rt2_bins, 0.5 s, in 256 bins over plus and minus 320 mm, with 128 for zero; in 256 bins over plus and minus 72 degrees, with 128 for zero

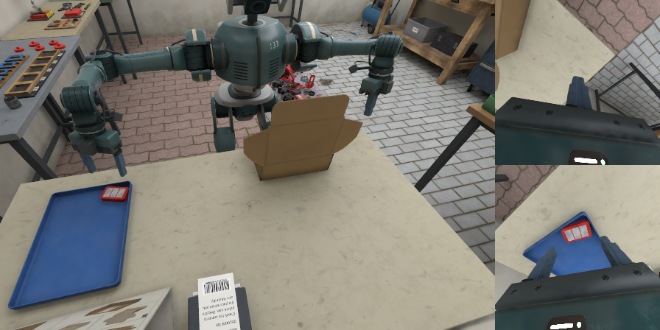R 450 -523 102, 19 -7 -98, 33 94 0, 84. L 387 338 139, 17 0 -98, -41 91 -7, 0. Base. Camera 983 -228 618, -66 15 -73, 21 98 1

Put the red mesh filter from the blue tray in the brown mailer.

0 133 126 112 128 128 135 139 128 128 128 128 128 128 254 128 128 128
